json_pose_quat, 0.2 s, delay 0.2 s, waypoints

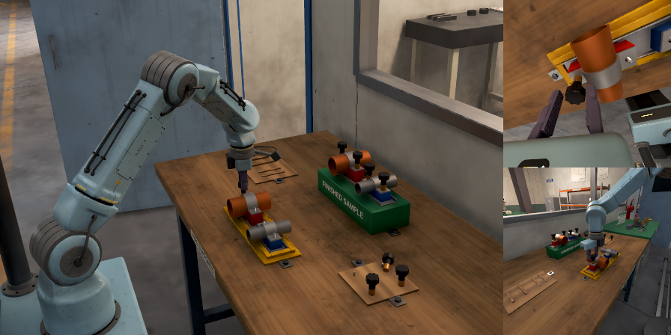R 537 273 99, 0 0 -100, -19 -98 0, 37. Base. Camera 99 -1048 774, 30 86 -41, 93 -35 -6
{"arm": {"position": [0.537, 0.273, 0.099], "rotation": [0.000, -0.995, 0.096, 0.001], "gripper": 0.037}, "base": [0.000, 0.000, 0.000]}

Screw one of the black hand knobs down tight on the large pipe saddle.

{"arm": {"position": [0.541, 0.276, 0.099], "rotation": [0.000, -1.000, -0.020, 0.001]}}
